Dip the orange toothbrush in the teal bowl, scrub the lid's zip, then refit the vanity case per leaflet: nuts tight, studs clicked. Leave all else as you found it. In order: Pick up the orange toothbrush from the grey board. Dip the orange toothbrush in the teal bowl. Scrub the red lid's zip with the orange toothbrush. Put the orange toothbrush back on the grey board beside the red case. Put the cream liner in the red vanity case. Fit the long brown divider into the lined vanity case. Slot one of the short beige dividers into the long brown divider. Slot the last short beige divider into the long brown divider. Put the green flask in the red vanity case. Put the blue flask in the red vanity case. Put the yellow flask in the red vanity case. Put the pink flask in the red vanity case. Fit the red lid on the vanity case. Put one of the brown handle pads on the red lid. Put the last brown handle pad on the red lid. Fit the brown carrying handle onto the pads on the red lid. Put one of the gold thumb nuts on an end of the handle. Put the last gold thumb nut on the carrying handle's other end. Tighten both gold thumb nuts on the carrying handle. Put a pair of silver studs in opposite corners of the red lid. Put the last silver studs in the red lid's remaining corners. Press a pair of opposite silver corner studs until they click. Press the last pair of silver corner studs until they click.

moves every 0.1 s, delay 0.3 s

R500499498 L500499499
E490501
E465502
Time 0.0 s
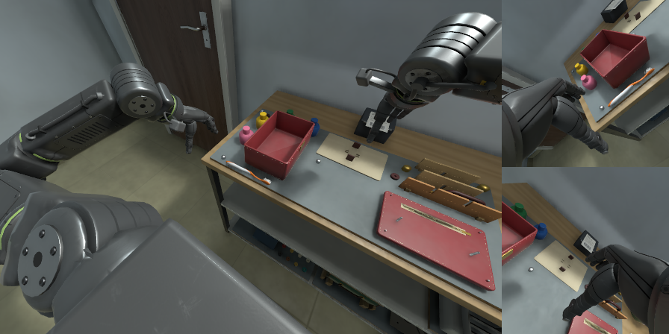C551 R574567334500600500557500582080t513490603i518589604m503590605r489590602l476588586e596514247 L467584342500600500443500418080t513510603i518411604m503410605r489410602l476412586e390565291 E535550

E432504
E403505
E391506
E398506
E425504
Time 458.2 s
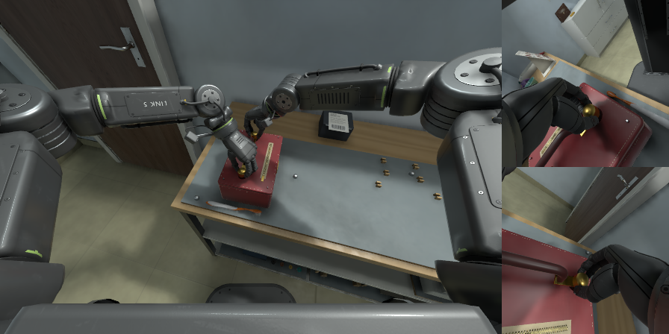C553 R504603363500600500424500565016t512523604i520553605m505552606r492535548l482534544e578535304 L495603325500600500416500554016t515475604i519444606m504449604r492465548l482465543e415545302 E500552

R500498498500501500500t500499500i500501500m500501500l500499501 L499499497t500501500i500499500m500499500r500501500
Rt500499500i500501500m500501500 Lt500501500i500498500m500498500
R500498498500499500500t500498500i500502500m500502500 L500499498500499501500t500502500i500498500m500498500
R500499498500483500500t500498500i500502500m500502500 L500499499500483501500t500502500i500498500m500498500
R501499499500464499500t501495500i500505500m500506500r500499501 L500499499500464501500t500505500i500495500m500495500r500500501l500500501
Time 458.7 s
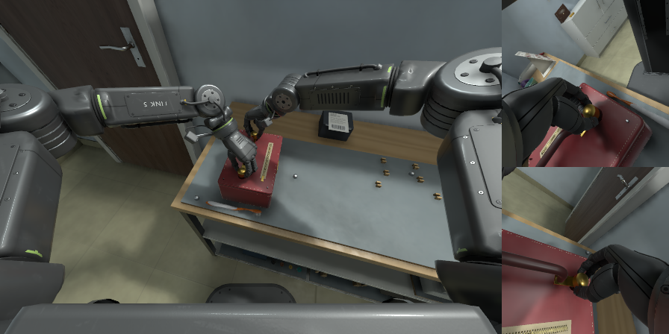C553 R504603363500600500424500566018t512522605i521554605m505552606r492535547l482535543e578535304 L495603324501600500416501554017t515476604i519444606m505448604r492465547l482465543e415545302 E500552

R501500499500450500500t501493500i499508500m500510499r499499504l500500502 L499499499500450500500t499507500i500494500m500490501r500500503l500500502
R501500499500445501500t501500500i499501500m500503499r499499503l500500503 L500499499501446500500t498502500i501500500m501496501r500501506l500501503
R500500498500458502500t500501500i499500500m500501500r499501504 L500499498501459499500i500502500m501498501l501502505
R500500498500475501500t500503500m500498500r500500504l501498503 L500499498500477498500i500503500l500501503e498477493
Rl501499503 L500499498t499499500r500500503l500500502
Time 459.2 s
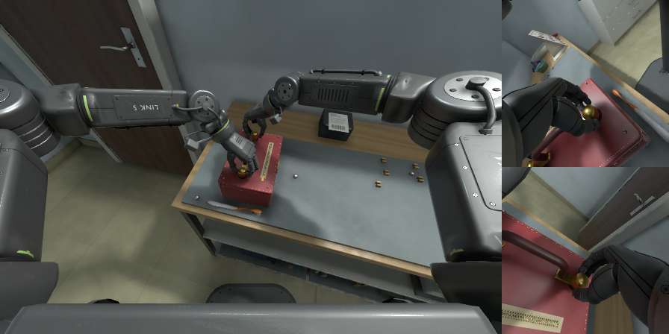C553 R504603363502600500408501539029t512517605i520559606m505559606r492534549l482534544e578544306 L495603325499600500403499525028t515481605i519438606m505442604r492466548l482465544e410541299 E500552

Rr500499503 Lr500500502l500500501
Ll501501502
Rt500503500i500497500m500498500l500500501 Lt500498500i500503500m500503500
Rt500505500i500494500m500495500 Lt500495500i500506500m500505500
Rt500505500m500495500 Lt500495500m500505500
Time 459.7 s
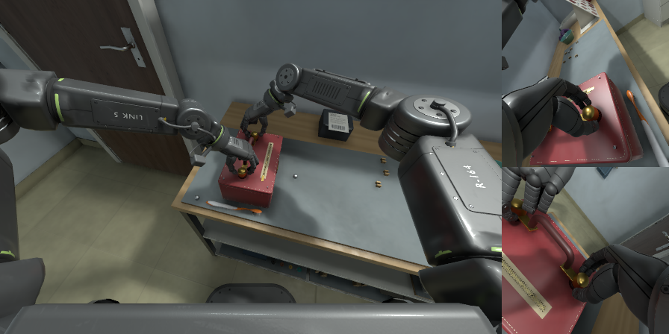C553 R504603363500600500400500502028t513519605i519559606m505560605r492534554l482533549e573552308 L495603325500600500401500489028t513481605i520440606m505440605r492467555l482467548e409531296 E500552

Rt500505500i500495500m500495500 Lt500495500i500505500m500505500
Rt500506498i500496499m500497499 Lt500494499i500504499m500503499
Rt502524491i499487495m499490495r500500498l500501499 Lt502479493i499511496m499509496r500499498l500499499
R500500499500502500500t505537481i497480491m499483491l501500498 L500500499500501500500t503471487i498515494m499513493r500500497l500500498
R500500499500513500500t505532485i497483493m499486493r500500497e508492498 L501499499500512500500t502474489i498513495m499511495e500503502
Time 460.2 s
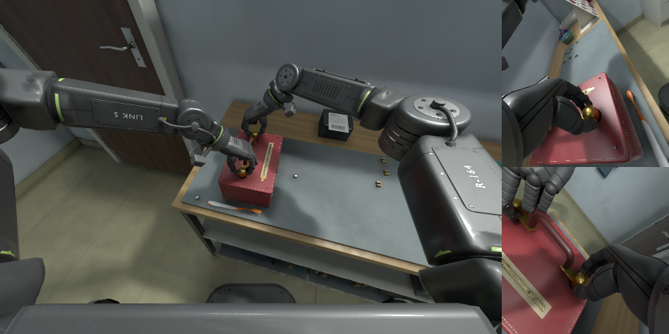C553 R504603363500600500400500502019t513523605i520555606m505555606r492534555l482533550e573552308 L495603325500600500401500489020t513478605i520445606m506445606r492467555l483468550e409531296 E500552

R500499499501526500500t504526489i498486495m500490496l501500498 L501499499500526500500i498514496m500512495r500500498l501500498e502526508
R500499498501537500500r500500498l501500498 L501499499500537500500t502475490i498514495r500500498l501500498
R500499498501542501500t507523491i498487496m500490496r500500498 L500499499500542500500t501476491r500500498
R500499499500543501500t509521492i497490496m499491496r500500498l500500498e503461494 L500499498500544500500t498475490r500500498l500500498
R500499499500542501500t510518494i497491497m499492497r500500498l500500498 L501499498500543500500m500509496r500500498l500500498
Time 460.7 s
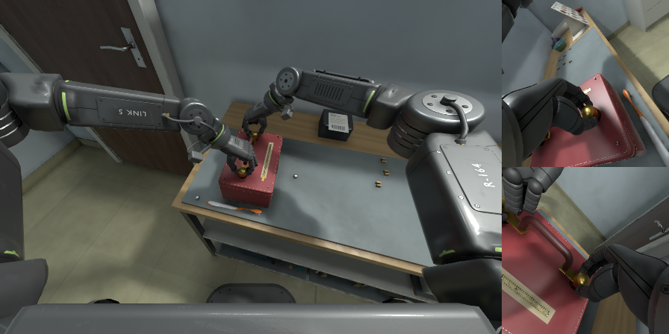C553 R504603363501600500402501520015t509525604i520553605m505554604r492534552l483533547e576550307 L495603325500600500400500506016t515475604i520446605m505447605r492466552l483467547e409534297 E500552

R501499499500531501500t508517494i498491497m499493497r500500498 L501499497500532500500
Rt506519493i498489496r500501498l500501498 Lt495478492i498513496m500505498r499499498l500499499
Rt504518494m500494498 L499499497500507500500t494480493i498512496m500503498l500499499
Rt504519493 L499499497t494482494i498511497m500502499
Rt504524490i497486495m500492496r500501499l500501499 Lt493483494i499510497r500499499l500499499
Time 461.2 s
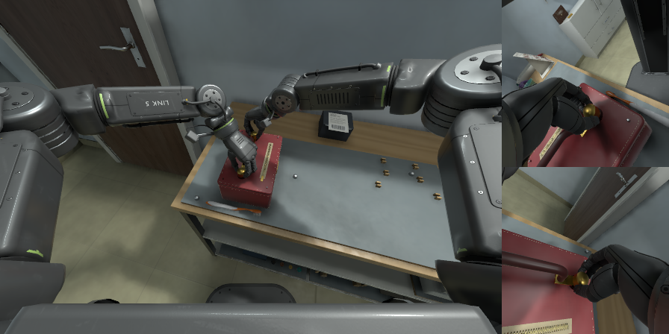C553 R504603363500600500427500569016t513525604i520554605m505553604r492533550l482533545e577534304 L495603325500600500419500558015t517476604i520446605m505450604r492467549l483467545e415545302 E500552

Rt505527488i497484494m500490495 Lt493484495i499511497m500501499
Rt505530486i497482493m499488494 Lr500499499
Rt504525490i498485495m500490496 Lt495487496i499509497
R499498499500501500500t502510497i499494498m500496498 L499499498t499495499i500503499m500501500
Rt500499500i500501500m501500500 L499498499t501500500i500499500m500500501
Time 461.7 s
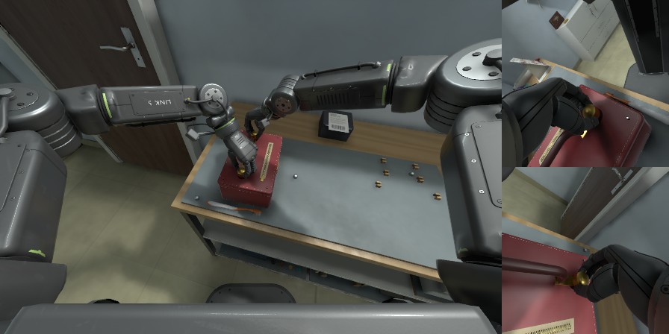C553 R504603363500600500429500571016t513525604i520554605m505553604r492535548l482535543e577532304 L495603325500600500420500561016t515476604i520445606m505450604r492465548l482466543e417545303 E500552

Rt500499500m500501500 Lt501501500i500498500m500499500r500501500
R499498499500499500500t500499500i500502500m500502500 L499499499500499501500t501501500i500498500m500498500
R498499498500483500500t500498500i500502500m500503500e509528503 L499499498500483501500t500502500i500498500m500498500
R499499498500464500500t500495500i500505500m500505500r500500501l500499501e512551505 L499499498500464500500t500505500i500496500m500494500r500500501l500501501
R501500499500448500500t501493500i500506500m500507501r500500503l500499503 L499499499501448500500t498507500i500494500m500489500r500500503l500501503
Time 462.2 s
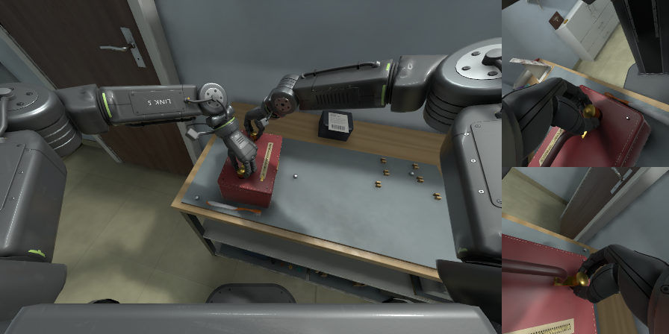C553 R504603363500600500430500571020t512523604i520556605m505554605r492535548l482535543e576532304 L495603325500600500421500561019t516478605i520443606m505448605r492465548l482466543e416545303 E500552

R502500499500441500500t501498500i500501500m500501501r500499503 L499499499501441499500t498499500i500500499m501494500
R501500498500451502500i500499500m500500501l500499505 L500499499500452499500t498500500i500501500r500500505l500501505
R500500498500469502500t500502500m500499500r500498503 L500498498500471498500
Lm500501500r500500504
Rr500500502 Lt499500500r500500502
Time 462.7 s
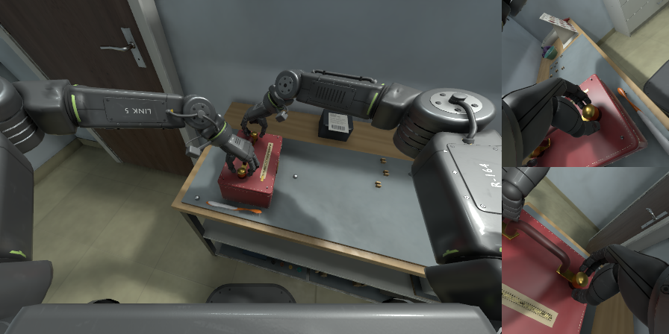C553 R504603363502600500402502521030t513517604i520560605m505560605r492534550l482534546e578549306 L494604325498600500400498506030t514482605i520439605m505439605r492466550l482467546e409538298 E500552

Rr500500502l501500501 L500500499500499500500r500500502l501500501
Ri500499500m500499500r500501503 Lt499498500i500502500
Rt500504500i500495500m500495500 Lt500494500i500506500m500504501
Rl500500501 Li500506500
Rt500504500i500495500m500495500 Lt500494500i500505500m500505500
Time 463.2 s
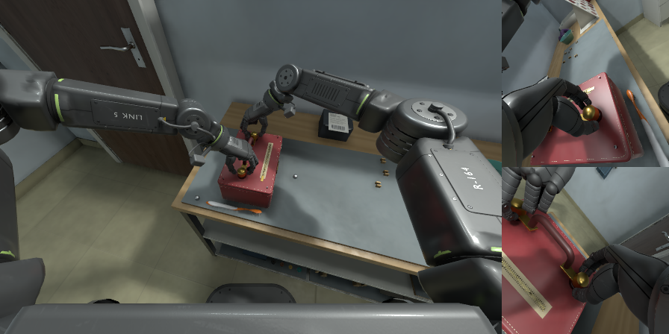C553 R504603363500600500400500502028t513519604i520559605m505559605r492533554l482533549e573554308 L494603325500600500401500489028t513481605i520441606m506440605r492466555l482467550e408532296 E500552

Rt500504500i500498500m500496500 Lt500497499i500503499m500502499
Rt500502500m500499500 Lt502480493i498512496m499509496r500500498l500500499
Rt502520494i498489497m499491496r500500498l500500499 Lt504467484i497519493m499515493l500500498
Rt503532486i497483493m499485492l500500498 Lt504467483i497520492m499514493r500500497
Rt503529487i498484494m499486493r500500497l501500498 Lt504468484i497521492m499514494l501500498
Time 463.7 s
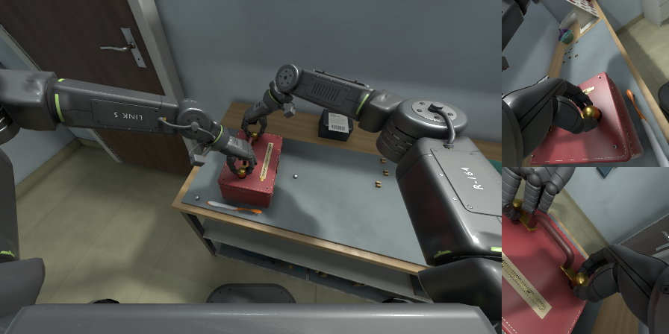C553 R504603363500600500400500502020t513522605i520555606m505554606r492534556l482533550e573554308 L494603325500600500401500489019t513477605i520444606m506445605r492466555l482467550e409532296 E500552

R500499498500510500500t504530487i498483494m500485494l501500498 L501499498500510500500t503469485i497520492m500512494r500500498l501500498
R500499499500524500500t504527489i498485495m500487495r500500498l501500498 L501499498500524500500t503471487i498520493m500510496r500500498
R500499498500536500500t505525490i497486495m500488495r500500498e520480493 L501500498500536500500t502476490i499516495m500507497r500500498l500500498
R500499498501542500500t505522492i497488496m499489495r500500498l500500498 L501500497500542500500t499478492i499515496m500506498r500500498l500500498
R500499499501543501500t508521493i497490497m499490496r500500498l500500498 L501499497500544500500t496481494i497513496m501503499r500500498
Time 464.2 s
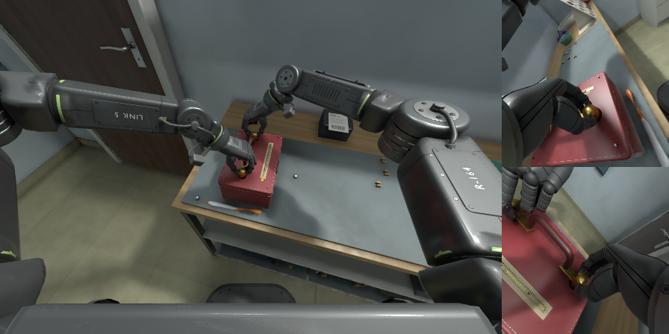C553 R504603363500600500400500508015t511525604i521553605m505552605r492534553l483533548e574553307 L494603325500600500400500495015t514474604i519444606m505449604r492466552l483467547e408532296 E500552

R501499500501543501500t511519494i498492497m499490496r499500498 L501499497499544500500t493486495i498512496m501501499r500500498l500499498
R501499499501534501500t511518494m499491496r499500498l500500498e494470498 L501499496499535500500t491489496i498511497m502498500r500499498
R500499499t508515496i498493498m499493497r500500498 L500499495499521500500t495494498i498509498m501496501
Rt506513496r500501498l500501499 Li498511497l500499499
Rt505516495i498491497m499493497l500501499 L498499496t500488497i498513496m501498501r499499499
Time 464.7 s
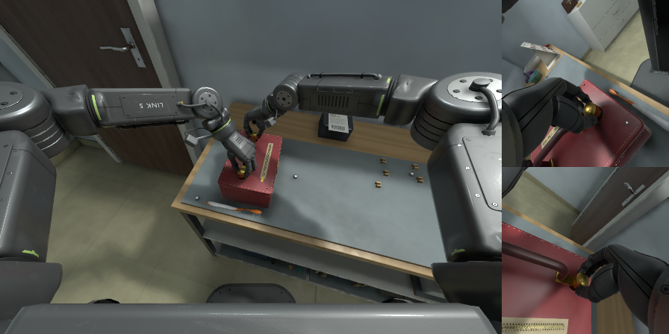C553 R504603363500600500422500563016t511524604i521553605m506553605r492534550l482533545e580542305 L495604325500600500414500551013t514473604i521443606m504451603r492466549l482467544e413544301 E500552

R500499498500501500500t505519494i498489497m499492497 Lt501486495i498514495m501499500
Rt505522492i498488496m499491496r500501499l500501499 Lt501485495i498515495m501500500l500499500
Rt505525490i497487495m499489495 Li498514496r500499499
Rt503516495i498491497m500493497 Lt501491498i499509498
R499499498t501504499i500498499m500498499 L498498496500501500500t500498500i499502500m500500501r500501500
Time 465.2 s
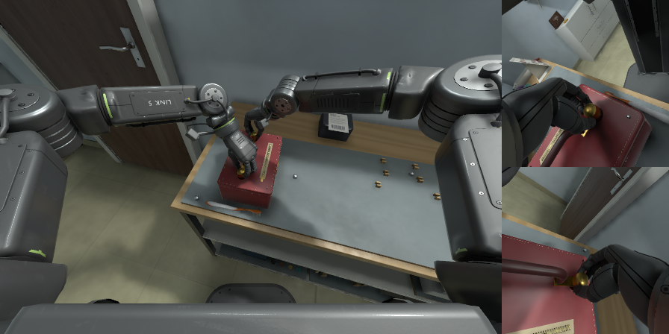C553 R504603363500600500430500571016t513524604i521553606m505552605r492534548l482534543e578537304 L495603325500600500421500561013t511474604i520444606m504451603r491465548l482466543e416545302 E500552

R499498497500501499500t501499500i501501500m501501500r500499501l500499501 Lt500501500i500499500m500499500r500501500l500501500
Rt501498500i500501500m500502500 Lt500501500i500499500m500498500
R499498497500495500500t501498500i500502500m500502500 L498499496500495501500t500502500i500498500m500497500
R499499497500477500500t500497500i500502500m500502500 L498499496500477501500t500502500i500498500m500496500
R500499498500459500500t500493500i500508500m500507500r500500501l500500501 L498499496500459501500t501507500i499494499m501490501r500500501l501500501
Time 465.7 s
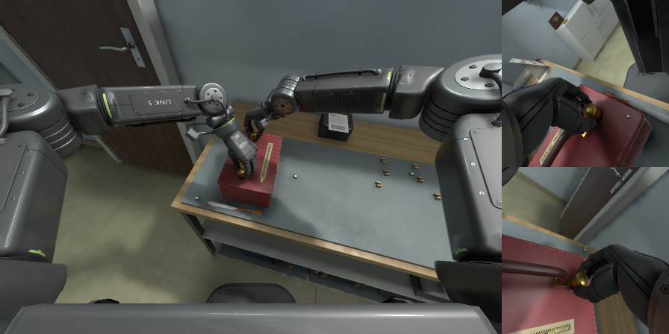C553 R504603363500600500430500572019t512522604i521555606m505554605r492534548l482534543e578537304 L495603325500600500421500561016t511475604i521443606m504451604r492465547l482465543e416545302 E500552

R500499498500445500500i499508500m500508500r500500503 L498499497500445500500t501508500m501486501r500501503l501502502
R500500499500441501500t500499500i499502500m500503500r500499503l501499504 L499499498500442499500t501501500i500501499m501492501l501501504
R499500499500455502500t500502500r500500505 L500498499500457498500t501500500i500502500m501498501r500501505
R500501499500475502500t500503500 L500498499500476498500m501502501
Lr500500503l500500501
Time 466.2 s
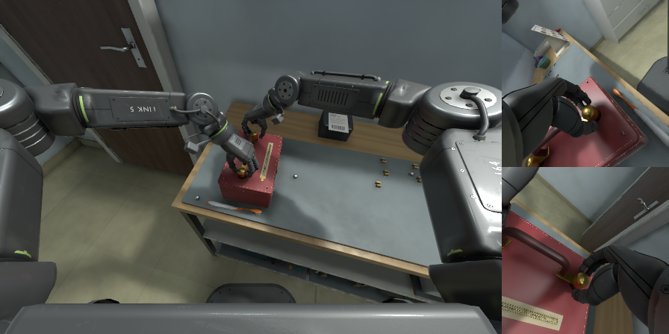C553 R504603363502600500406502533033t513516604i520563606m505561605r492534550l481534545e579546306 L494604325498600500402498519031t512482604i520437606m505439604r492466549l482467544e410541299 E500552

Rr500500502l500500502 Lr500500503l500500501
L501500498m500501500r500500502l500500501
Rt500502500i500496500m500497500 Lt500497500i500504500m500503500r500500502l500500503
Rt500504500i500494500m500495500 Lt500495500i500506500m500505500
Rt500504500i500494500 Li500506500m500505500
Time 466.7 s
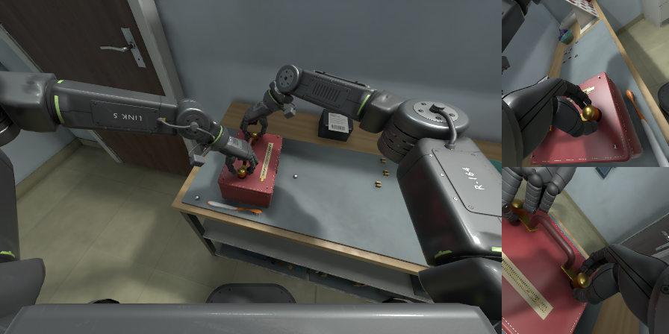C553 R504603363500600500400500503029t513519604i520560606m505560605r492534555l482533549e574554307 L494603325500600500401500489028t512481604i520440606m506440605r492466554l482467548e408532296 E500552

Rt500504500i500495500m500495500 L500499499t500496500i500505500m500505500
Rt500504500m500496500 Lt501492498i499505498m499504498
Rt500508498i499494498m500496498 Lt503475490i498513495m499511495r500500498l500500498
Rt502526490i498486494m500489494r500500498l500501498 Lt505462480i497520491m499517491l501500498
Rt505538479i497479490m499482490l501500498 Lt505464481r500500497
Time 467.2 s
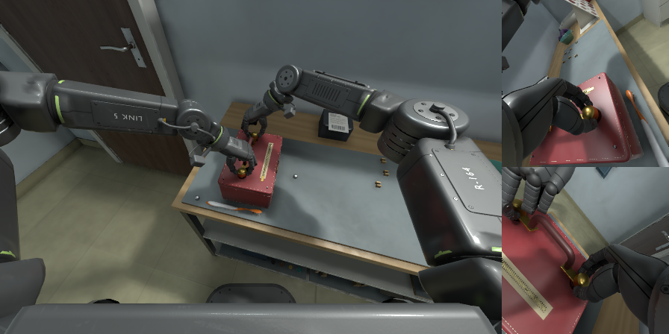C553 R504603363500600500400500503020t513522605i520554606m505555606r492534555l482533550e574554307 L494603324500600500401500489019t512477605i520445606m506446606r492466556l482467550e408532296 E500552

R500499499500502500500t504537480i497480491r500500497 L500499499500502500500t506464480i497521491m499519490l501500498
R500499499500514500500t504536480i495480491m500482491l501500498e508492498 L501499498500514500500t506467483i496520492m498518491r500500498
R500499497500527500500t502535481m503486493r500500498 L500499499500528500500t505470485i496518493m498516492r500500498l500500498
R499499497501537500500t501530485i492481492m505489495r500500498l500500498 L500499499500538500500t504474489i496515495m499512495r500500498l500500498
R499499499500542500500t503526488i494483493m505489495r500500498l500500498e512470494 L500499499500542500500t502478492i499514496m500509496r500500498
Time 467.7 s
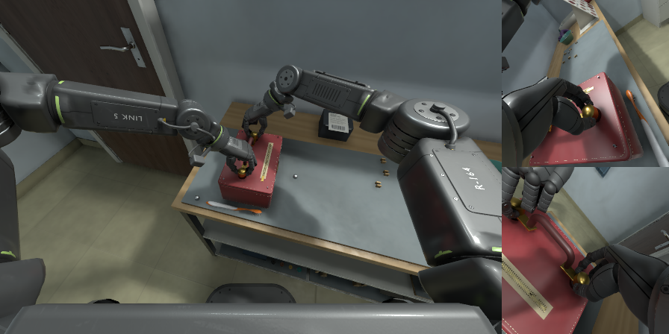C553 R504603363500600500400500505012t515526604i526552605m500549603r492534553l483533548e574554307 L494603324500600500400500491015t512474604i523446605m506446605r492467553l483467548e408533296 E500552

R499499499500543500500t504521492i495485495m504490496r500500498 L501499498500543500500t499481493i498512496m500506497r500500498l500500498
R499498498500541501500t505517494i495488496m501492497r500500498l500500498e493460497 L501499497500542500500t495485495i498511497m501503499r500500498
R500498498500529501500t507514496i496490497m500494498r499500498l500501498 L501499497500530500500t492489496i499510497m501501499r500499498l500499498
R501498499500516501500t510511498i497493498m500496499r499501498 L501499496500517500500t490489496i499513496m501502499
Rt512509498i497495498m500497499 L500499496t489487496i499514496
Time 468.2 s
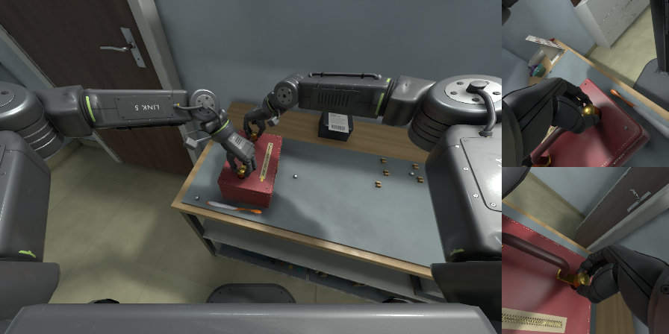C553 R504603363501600500417501556014t508525603i522551605m505553604r492533550l483533545e580543305 L494604325500600500410500544014t519474604i520444606m504449604r492467550l482467545e412543300 E500552

Rt512509498i498496498l500501499 Lt489483493i498515495m501502498r500499499l500499499
Ri498493498r500501499 Lt489479492i498516495m501504498
Rt510514496i498489496m500495498l500501500 Lt488479492
Rt505507498i499494498m500497499 Lt494490497i499508498m501502499
Rt499500500i499500500m500500501r500499501l500499500 L499498497t500501500i499500500m500499500
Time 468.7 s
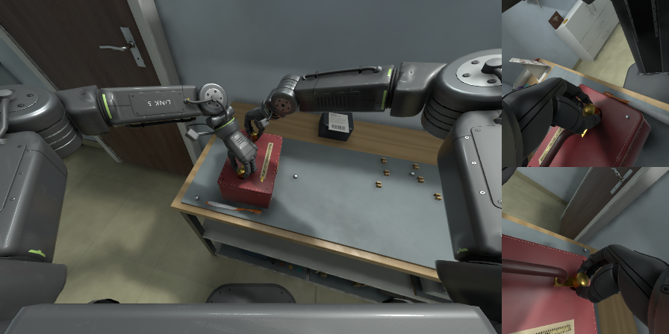C553 R504603363500600500430500571016t509524604i521553606m505553605r491534548l482534543e578535304 L495603324500600500421500561014t520474604i520445606m504451604r492465548l482465543e416546302 E500552

R500498498t500499500i500501500m500501500l500499500 Li499499500
Rt500498500i500502500m500502500 Lt499502500i500498500m500498500
R500498498500491499500t501498500i500502500m500503500 L499498497500490500500t499502500i500498500m500497500
R500499498500472499500t500497500i500503500m500503500e507535503 L499498497500472500500t499503500i500497500m500496500
R500499498500454499500t502493500i499509500m500508500r500500503l500500502 L499499497500454501500t496509500i500493499m501486500r500501503l501502502
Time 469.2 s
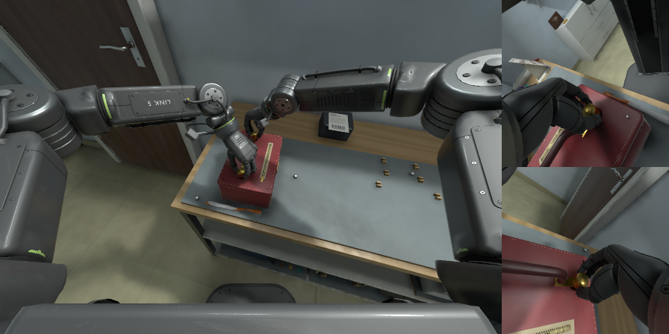C553 R504603363500600500430500571018t508523604i521555606m505554605r492534548l482534543e578535304 L495603324500600500421500561016t521476604i520443606m503451604r492465548l482465543e416545302 E500552

R501500499500443500500i499507500l500499502 L499499498500442500500t494507500i500495499m501486500l500502505
R501500499500445502500t503499500i499501499m500502500r500499503l501499505 L500499499500445499500t495501500i500500499m502492500e485460483
R500501498500461503500r500501504 L500498499500462498500t496498500i500503500m501500501r499499504
Rt502503501r500500503 L500499498t497497500m501504501
Ri500499500r500501503l500500502 Lr500500503l501500501
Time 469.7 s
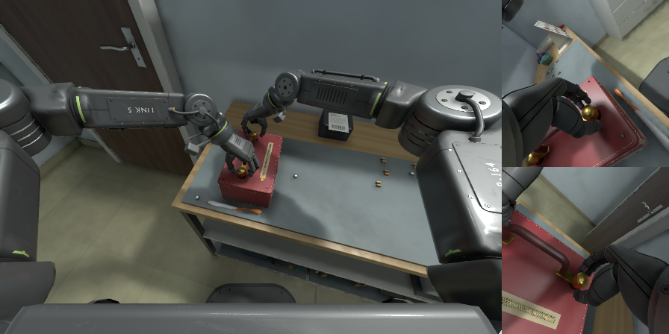C553 R504603363502600500404502528033t510516604i520563606m505562605r492534551l482534545e579547306 L494603325498600500401498514034t517484604i520437605m504437604r492466550l482467546e410540299 E500552

Rr500500502 Lr500500502l501500501
Rl500500502 Ll501500501
Rt500504500i500497500m500496500 Lt500497500i500504500m500504500r500500502l500500502
Rt500506500i500496500m500495500 Li500505500m500505500
Ri500496500 Lt500496500i500505500m500505500
Rt500501500i500496500m500495500 Lt499497500i500505500m500505500
